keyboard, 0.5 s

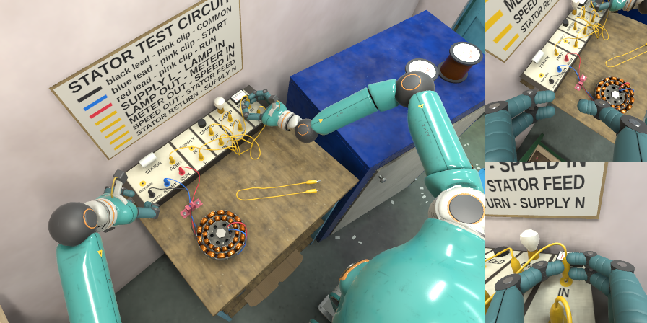R -14 878 689, -76 15 63, 63 -5 77, 3, tips 0 -11 130, 12 9 131, -12 10 131. L -263 726 280, 14 86 50, 94 4 -34, 29, tips 0 24 130, 12 -23 131, -12 -22 131. Base. Camera 942, -3 88 46, 100 3 0

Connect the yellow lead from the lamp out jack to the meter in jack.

R> d2 f12 s1 x3
